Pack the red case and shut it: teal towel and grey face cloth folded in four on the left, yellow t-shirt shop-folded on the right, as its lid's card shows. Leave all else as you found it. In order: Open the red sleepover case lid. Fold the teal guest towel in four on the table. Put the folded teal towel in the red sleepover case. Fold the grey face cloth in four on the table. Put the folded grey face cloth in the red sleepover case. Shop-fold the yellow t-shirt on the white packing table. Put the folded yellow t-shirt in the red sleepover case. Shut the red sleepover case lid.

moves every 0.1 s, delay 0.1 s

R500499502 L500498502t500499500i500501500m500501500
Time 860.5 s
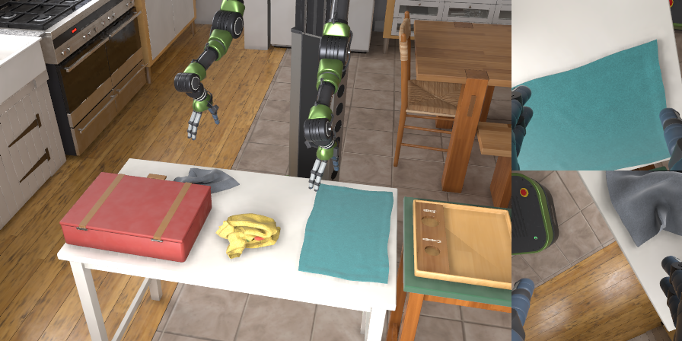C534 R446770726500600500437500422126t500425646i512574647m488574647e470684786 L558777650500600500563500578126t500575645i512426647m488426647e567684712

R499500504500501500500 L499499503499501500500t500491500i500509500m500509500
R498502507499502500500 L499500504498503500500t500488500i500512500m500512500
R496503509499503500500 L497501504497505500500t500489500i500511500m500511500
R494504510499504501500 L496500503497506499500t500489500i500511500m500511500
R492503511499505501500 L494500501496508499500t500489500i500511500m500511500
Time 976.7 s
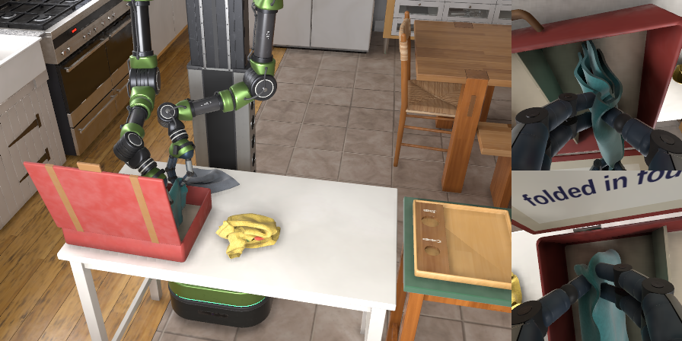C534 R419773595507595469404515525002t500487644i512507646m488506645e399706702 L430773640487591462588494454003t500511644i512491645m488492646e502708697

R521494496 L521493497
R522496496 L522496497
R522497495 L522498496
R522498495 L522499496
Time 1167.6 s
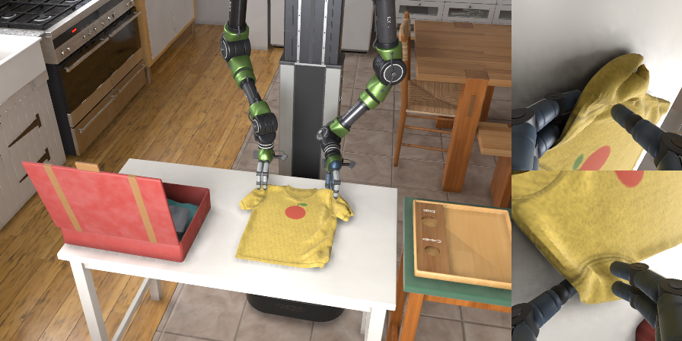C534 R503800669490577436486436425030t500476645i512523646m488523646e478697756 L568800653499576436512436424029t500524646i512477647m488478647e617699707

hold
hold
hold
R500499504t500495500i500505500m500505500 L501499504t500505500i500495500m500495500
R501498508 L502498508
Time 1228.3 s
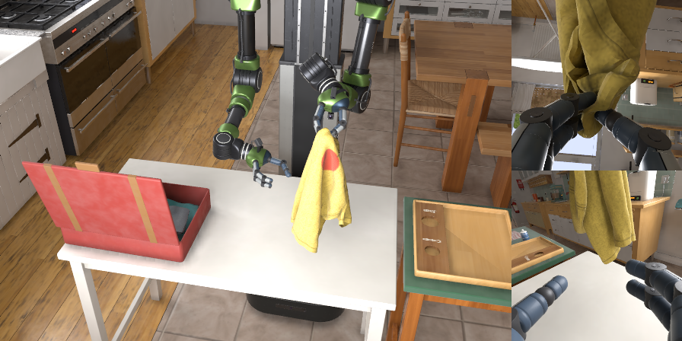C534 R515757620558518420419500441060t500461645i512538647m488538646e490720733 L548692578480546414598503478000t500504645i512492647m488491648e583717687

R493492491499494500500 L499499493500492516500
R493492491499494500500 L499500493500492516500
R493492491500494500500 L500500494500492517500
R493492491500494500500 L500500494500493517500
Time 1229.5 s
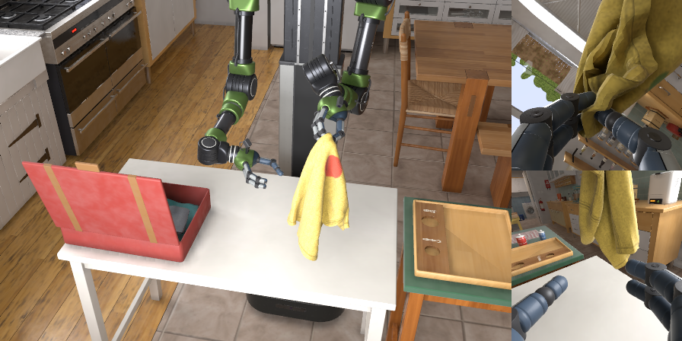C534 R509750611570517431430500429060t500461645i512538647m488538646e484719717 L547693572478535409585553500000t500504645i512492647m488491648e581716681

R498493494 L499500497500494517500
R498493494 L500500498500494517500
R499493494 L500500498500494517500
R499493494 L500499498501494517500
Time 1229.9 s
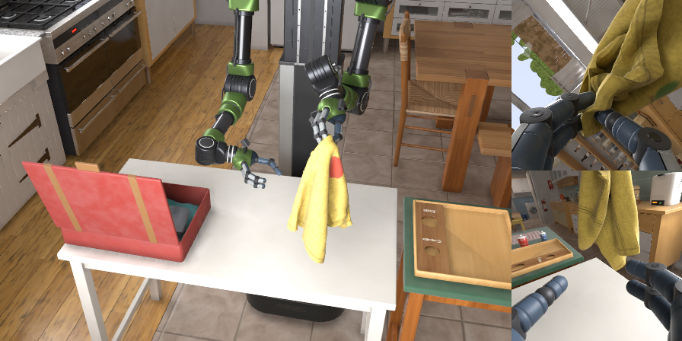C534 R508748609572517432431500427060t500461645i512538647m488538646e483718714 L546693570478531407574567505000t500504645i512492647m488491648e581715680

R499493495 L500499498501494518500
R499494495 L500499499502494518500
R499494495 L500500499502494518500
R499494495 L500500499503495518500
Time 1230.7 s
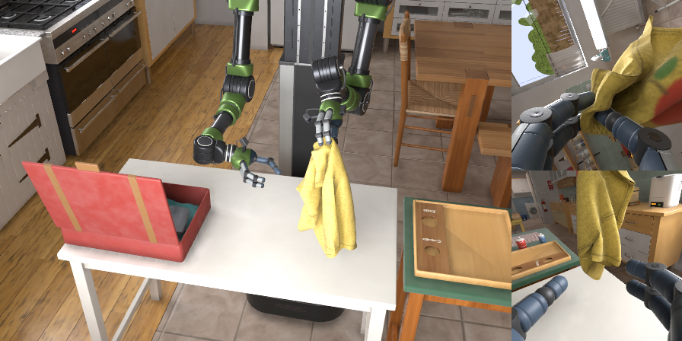C534 R507745605572517432431500427060t500461645i512538647m488538646e482718710 L546693569479527406544589516000t500503645i512492647m488491648e582715679

R500494497 L501500500503496518500
R500494497 L501500500504496518500
R500495497 L501500501504496517500
R500495498 L500500501503496516500
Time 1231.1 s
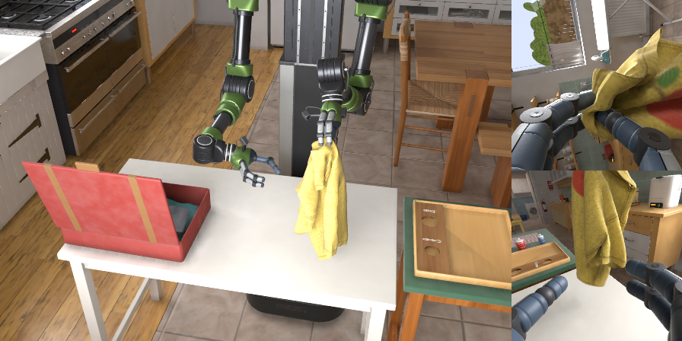C534 R507743604572517432431500427060t500461645i512538647m488538646e482717709 L546693568479526406524595521000t500503645i512492647m488491648e583715678

R500496498 L500500501503497514500
L500500501502498511500
R501497499 L501499501502499508500
R501498500 L501499501501499505500
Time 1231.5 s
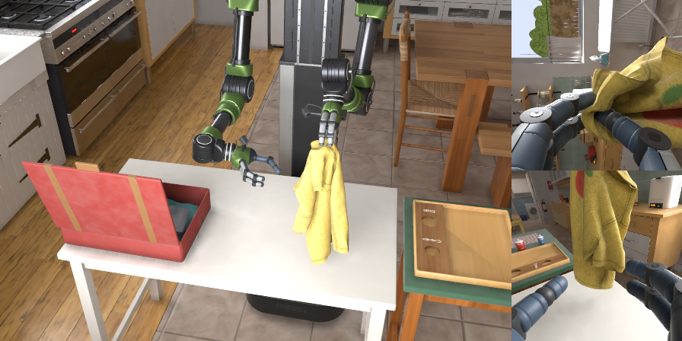C534 R507742603572517432431500427060t500461645i512538647m488538646e482717709 L546693568478526406510596524000t500503645i512492647m488491648e584715678

hold
hold
hold
hold
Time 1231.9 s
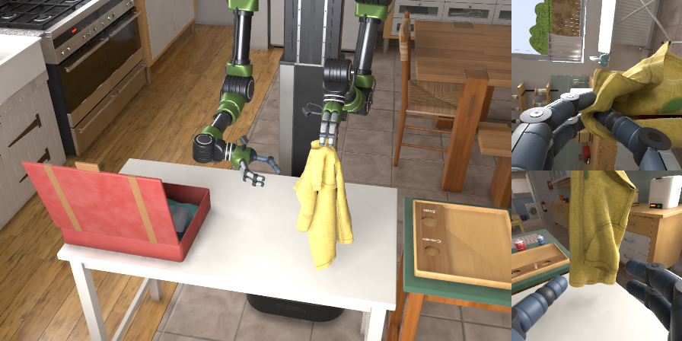C534 R507742602572517432431500427060t500461645i512538647m488538646e482717709 L546693568478526406506597525000t500503645i512492647m488491648e584715678

hold
hold
hold
hold
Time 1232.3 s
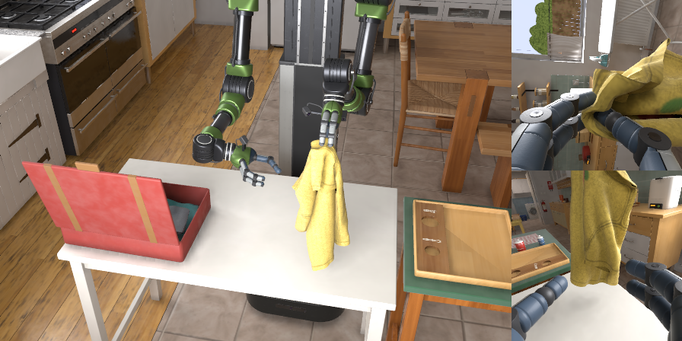C534 R507742602572517432431500427060t500461645i512538647m488538646e482717709 L546693568478526406506597525000t500503645i512492647m488492648e584715678

hold
hold
hold
hold
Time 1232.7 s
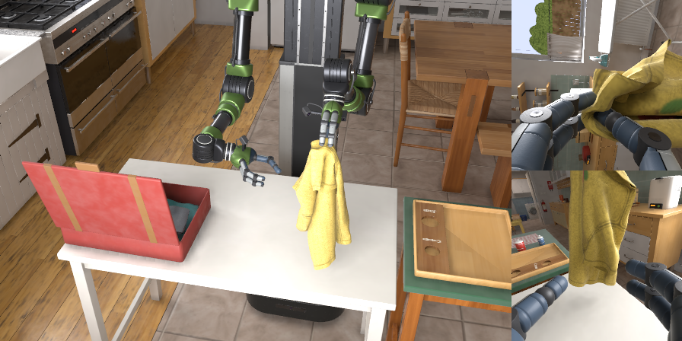C534 R507742602572517432431500427060t500461645i512538647m488538646e482717709 L546693568478526406506597525000t500503645i512492647m488492648e584715678

hold
hold
hold
hold
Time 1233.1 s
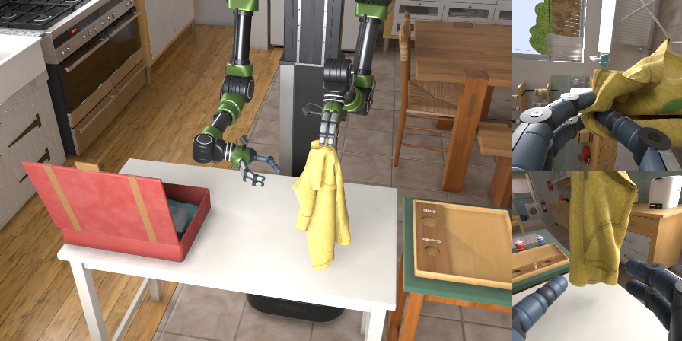C534 R507742602572517432431500427060t500461645i512538647m488538646e482717709 L546693568478526406506597525000t500503645i512492647m488492648e584715678

hold
hold
hold
hold
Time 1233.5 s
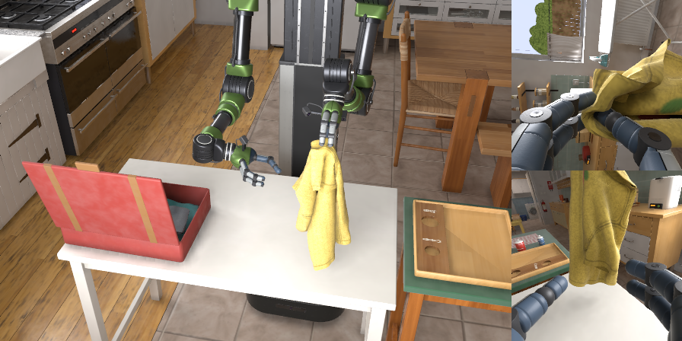C534 R507742602572517432431500427060t500461645i512538647m488538646e482717709 L546693568478526406506597525000t500503645i512492647m488492648e584715678

hold
hold
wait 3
L500499501500501500500
R500499501 L500499501499503500500
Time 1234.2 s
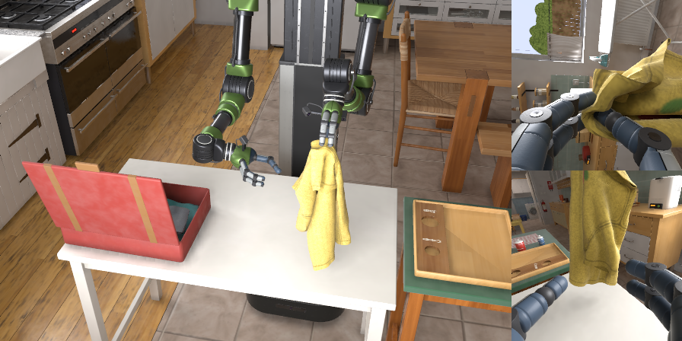C534 R507742602572517432431500427060t500461645i512538647m488538646e482717709 L546693568478526406506597525000t500503645i512492647m488492648e584715678

R500498500 L501499501499505499500
R500498500500499500500 L501499501499508499500
R501497499 L502499500499510498500
R501497499 L502499500499512498500
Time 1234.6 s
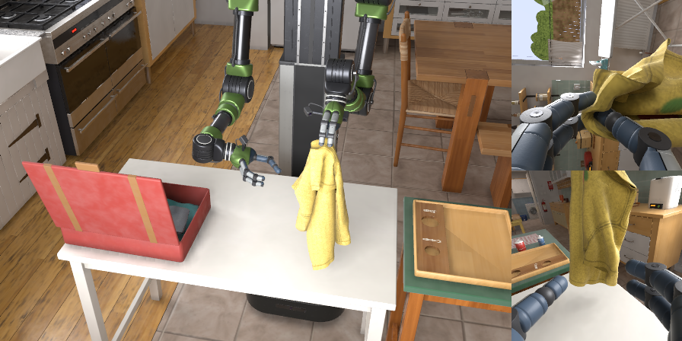C534 R507742602572517432432500427060t500461645i512538647m488538646e482717708 L546693568473526407508597524000t500503645i512492647m488492648e585715678

R501497499500499500500 L502499499499514498500
R500497499 L502499500499514498500
R500497499500499500500 L502499499499515498500
R500497499 L501499499499515498500
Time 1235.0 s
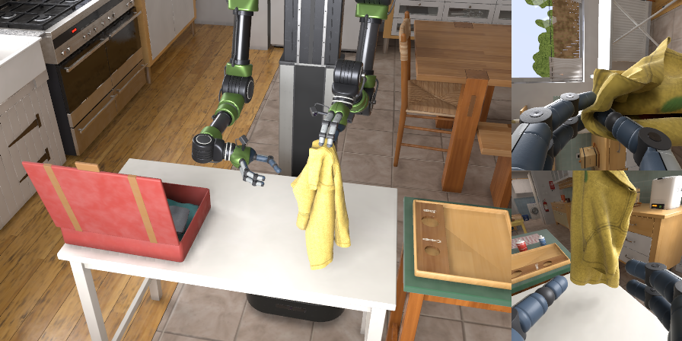C534 R507741602572517433432500426060t500461645i512538647m488538646e481717707 L546693567461525412514597522000t500503645i512492647m488492648e587715678

R500496499500499501500 L501499499499515498500
L501500500499515498500
R501496499500498500500 L501500500499515497500
L502499500499515497500
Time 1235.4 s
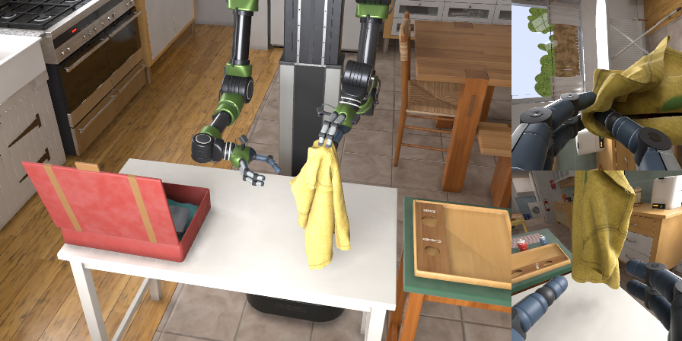C534 R507740601573518434433500426060t500461645i512538647m488538646e481717706 L546693567448526418519596518000t500503645i512492647m488492648e588715676

R501496499 L501498499499515497500
R500497499500499500500 L501498499499515498500
R500497499 L501499499499515498500
R500497499500499500500 L501499499499515498500
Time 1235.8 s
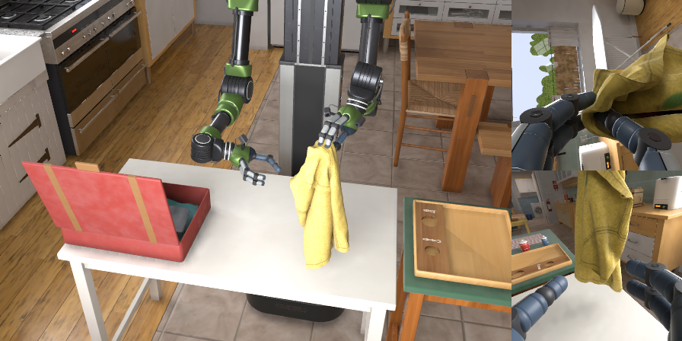C534 R507739600574517435434500425060t500461645i512538647m488538646e481716705 L546693567437527427524596514000t500503645i512492647m488492648e590714673

L501499499498515498500
R500497500500499500500 L501499499498515497500
R500497499 L501499499499515497500
R500496499500499500500 L501499499499515497500
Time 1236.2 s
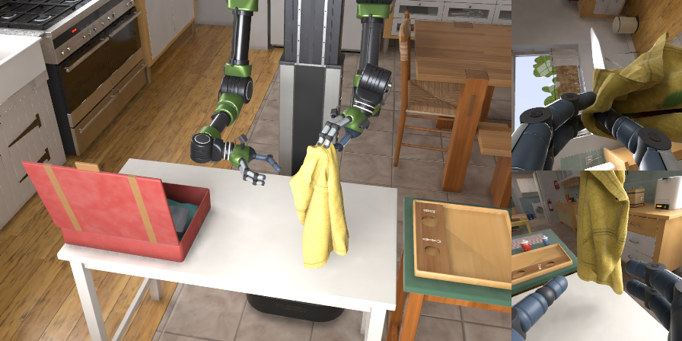C534 R507739600575517436435500424060t500461645i512538647m488538646e480716704 L546693566426528439529595508000t500503645i512492647m488492648e591712668

R500496499500499500500 L501499499499514498500
R501496499500498500500 L501499499499515498500
L501498499499514498500
R500497499 L501499499499514497500
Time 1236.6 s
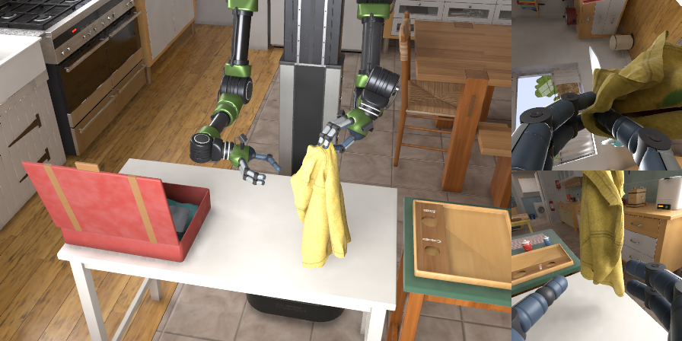C534 R507738599576518437436500423060t500461645i512538647m488538646e480716703 L546693566418529451532595502000t500503645i512492647m488492647e592710663

R500497499 L500499499499513498500
R500497499500499500500 L501499499499512498500
L500499500499509499500
L500498500499507499500
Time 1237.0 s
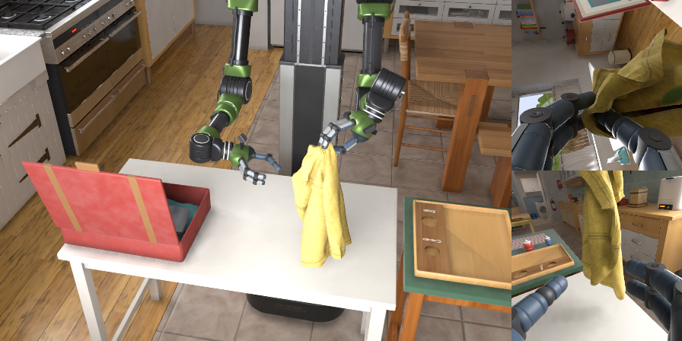C534 R507737599576518437436500423060t500461645i512538647m488538646e480715702 L546693565413530461534594497000t500503645i512492647m488492647e593709660

R500498501 L500499501
hold
hold
R500499501
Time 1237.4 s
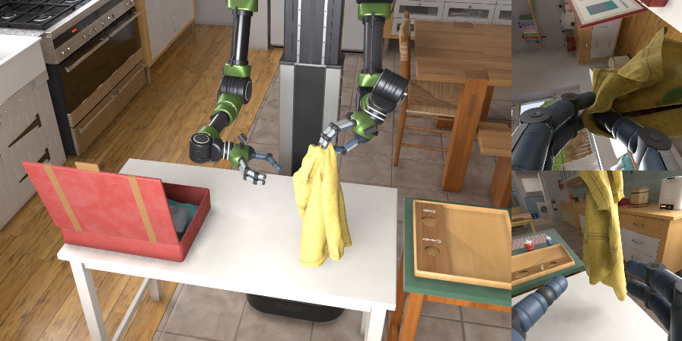C534 R507737599576518438437500422060t500461645i512538647m488538646e480715702 L546693565412531464534594495000t500503645i512492647m488492647e593707658

hold
hold
hold
hold
hold
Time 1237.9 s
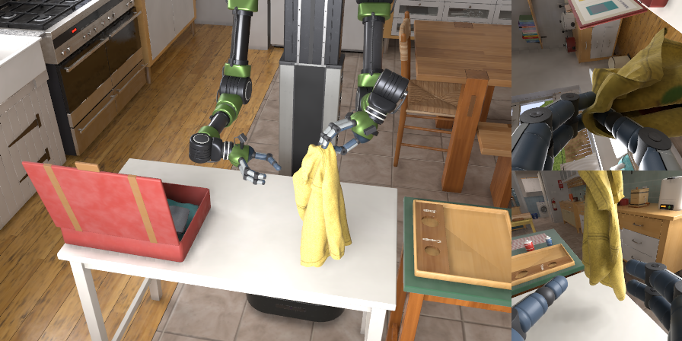C534 R507737598576518438437500422060t500461645i512538647m488538646e480715701 L546693565412531464534594495000t500503645i512492647m488492647e593707658

R501500501t500505500i500495500m500495500 L500499502
R502500500 L500499504
R504501498t500505500i500495500m500495500 L501499506
R505502496t500505500i500495500m500495500 L502499507499501501500
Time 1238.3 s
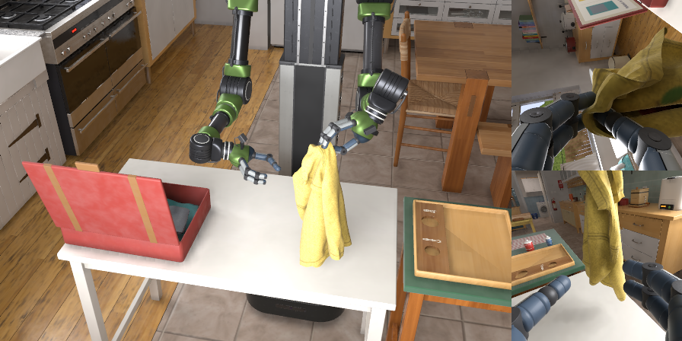C534 R508737598576518438437500422052t500465645i512534647m488534647e480715701 L546693566412531464534594495000t500503645i512492647m488492647e593707658

R506503495500499500500t500508499i500494499m500494499 L502499509
R507504494t500502500i500498500m500498500 L502500510
R508503494t500508499i500493499m500493499 L502500510499500502500
R508504494500499500500t500498500i500501500m500501500 L502500510
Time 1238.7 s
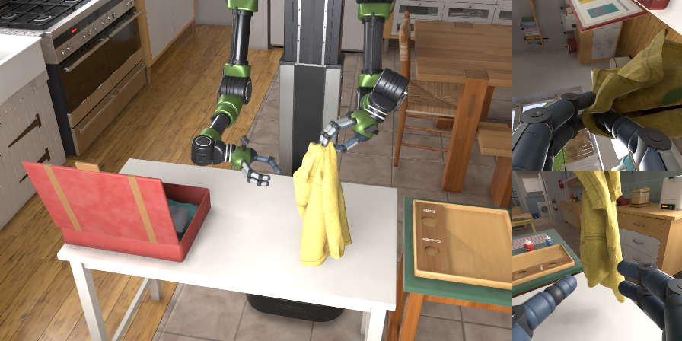C534 R510738596577518438437500422042t500471645i512529646m488529646e480715700 L546693568411530465533594494000t500503645i512492647m488492647e594708660

R508504494 L503499510499500502500
R508504493t500496501m500503501 L503499511
R508504493500499500500 L503499511499500502500
R508503493 L502499511
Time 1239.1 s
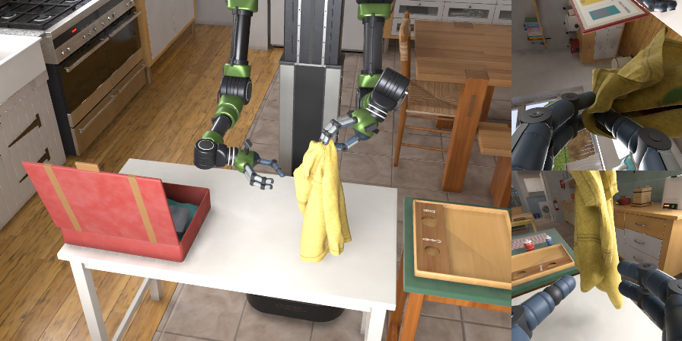C534 R512740594577517439438500422043t500469645i512529646m488530646e480714697 L547693571411528464532595494000t500503645i512492647m488492647e594710663

R508504493 L502499510
R508504493500499501500 L502499510500500502500
R508504494 L502499510
R507503495 L502499509499501502500
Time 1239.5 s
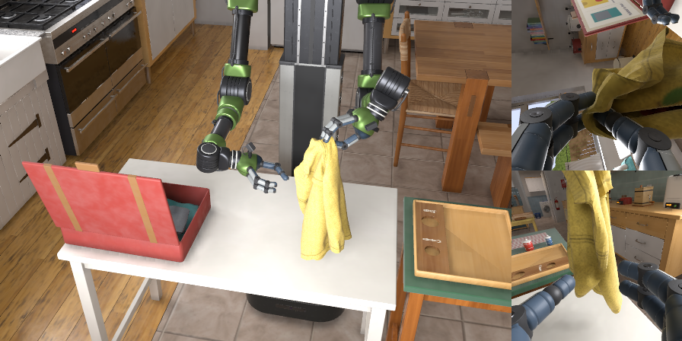C534 R514741592578518440439500421044t500469646i512530646m488530647e480712694 L547693573410526464530595493000t500503645i512492647m488492647e595711665

R506503496500499500500 L501499508
R504501497 L501500507
hold
hold
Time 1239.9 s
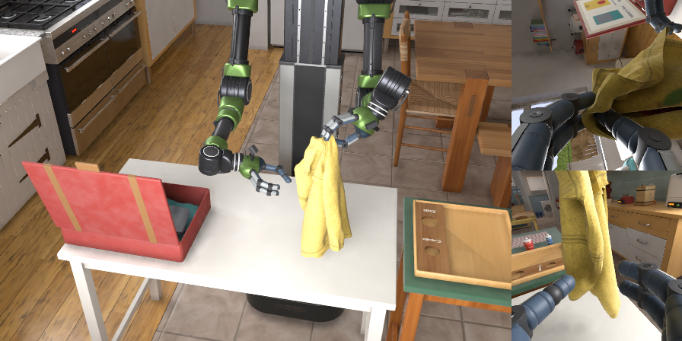C534 R516742590578518441440500420044t500469646i512530646m488530647e480711692 L548693575410524465529595492000t500503645i512492647m488492647e595712667

L500499502
hold
hold
hold
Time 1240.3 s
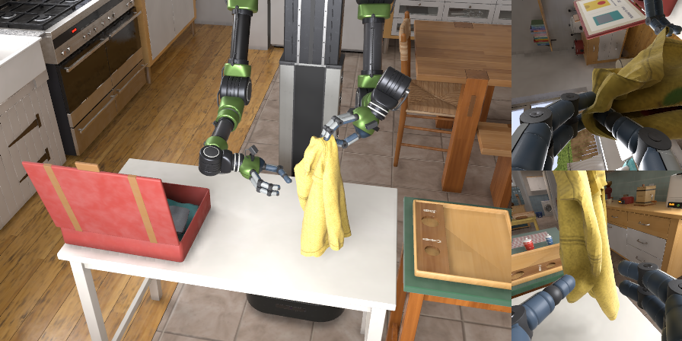C534 R516742590578518441440500420044t500469646i512530646m488530647e480711691 L548693576410524465529595492000t500503645i512492647m488492647e595712668

hold
hold
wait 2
R503500499
R507501496
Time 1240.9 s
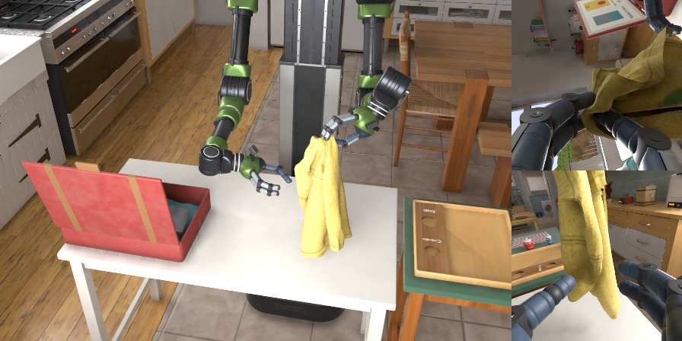C534 R516742590578518441440500420044t500469646i512530646m488530647e480711691 L548693576410524465529595492000t500503645i512492647m488492647e595712668

R512501493
R516502490
R519502488
R521502487499500500500
